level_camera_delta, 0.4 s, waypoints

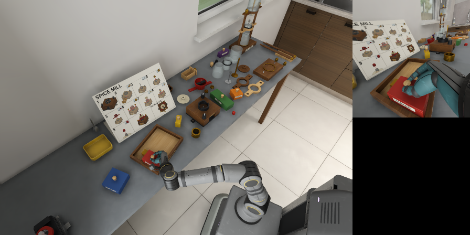R -126 931 482, -73 60 34, 43 2 90, 6, tips 13 26 105, 13 52 105, 6 38 53. Base. Camera 1856, -1 79 62, 100 1 0

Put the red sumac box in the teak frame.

R500509498500500500499t500499500i500501500m500500500 B500500500
